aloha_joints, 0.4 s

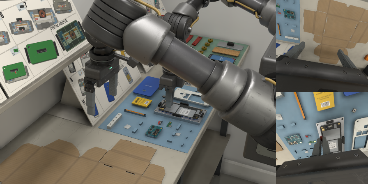R joints 104 26 -119 116 -64 2 -5, 462 -191 54, 0 1 -100, 4 -100 -1, 7. L joints 120 17 -114 96 -73 27 167, 537 147 215, 0 0 -100, 0 100 0, 110. Torso joints 703. Base. Camera 18 1048 823, 36 -79 -49, -90 -43 4
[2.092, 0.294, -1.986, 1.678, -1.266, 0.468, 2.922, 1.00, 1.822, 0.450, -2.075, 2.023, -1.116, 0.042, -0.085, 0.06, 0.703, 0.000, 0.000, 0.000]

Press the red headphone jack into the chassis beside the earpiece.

[2.094, 0.295, -1.986, 1.678, -1.267, 0.470, 2.921, 1.00, 1.813, 0.545, -2.141, 1.932, -1.085, 0.045, -0.270, 0.00, 0.703, 0.000, 0.000, 0.000]
